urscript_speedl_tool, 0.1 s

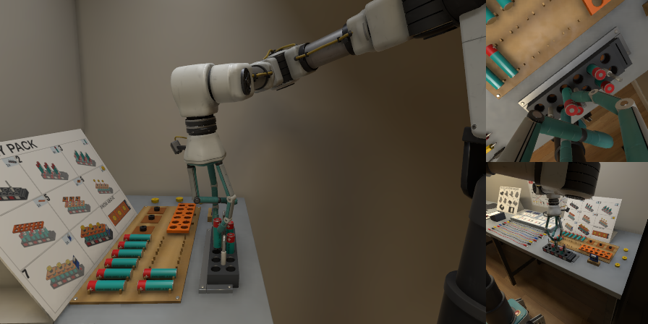R -50 255 538, 14 99 7, 88 -16 45, 42, tips 0 53 154, 14 6 201, -13 6 202. Base. Camera 351, 1 21 98, 100 -5 0

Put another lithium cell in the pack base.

speedl(in_tool([0.000, -0.005, 0.020, 0.00, 0.00, 0.00]), a=5)
rq_move(215)
set_thumb([0.000, 0.000, 0.000])
set_index([0.000, 0.000, 0.000])
set_middle([0.000, 0.000, 0.000])
set_base([0.000, 0.000, 0.00])
